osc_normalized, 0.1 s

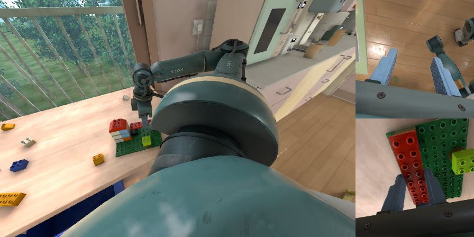R 309 -366 63, 13 11 -99, -59 81 1, 30. L 392 186 221, 0 0 -100, -66 -75 -1, 54. Base. Head -71 45. Camera 56 -77 439, 23 -67 -71, -95 -32 0

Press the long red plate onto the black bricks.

[0.001, -0.005, -0.018, 0.000, 0.000, 0.000, 0.98, 0.000, 0.000, 0.000, 0.000, 0.000, 0.000, 0.01, 0.000, 0.000, 0.000, 0.000, 0.000]
